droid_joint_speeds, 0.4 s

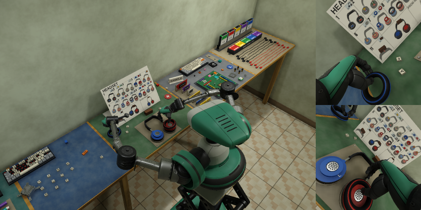R joints 106 49 -101 117 59 -64 62, 513 -98 68, -1 -2 -100, 97 25 -2, 45, tips 15 16 125, 24 76 126, 6 76 125, -10 41 61, -22 41 56. L joints 109 39 -111 69 92 -43 17, 696 220 74, 1 -1 -100, -96 26 -1, 11, tips 15 -32 124, 24 -59 125, 7 -58 126, -10 -41 61, -22 -40 55. Torso joints 220. Base. Camera -373 787 1426, 53 -49 -70, -68 -73 0

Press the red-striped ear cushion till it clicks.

[0.06, 0.06, -0.03, 0.11, 0.01, -0.02, 0.04, 0.32, -0.002, -0.009, 0.000, 0.000, 0.010, -0.001, 0.000, 0.011, -0.001, 0.000, 0.000, 0.007, 0.001, 0.000, 0.003, -0.01, 0.00, 0.00, -0.01, 0.00, 0.01, 0.00, 1.00, 0.000, 0.000, 0.000, 0.000, 0.000, 0.000, 0.000, 0.000, 0.000, 0.000, 0.000, 0.000, 0.000, 0.000, 0.000, 0.003, 0.000, 0.000, 0.000]
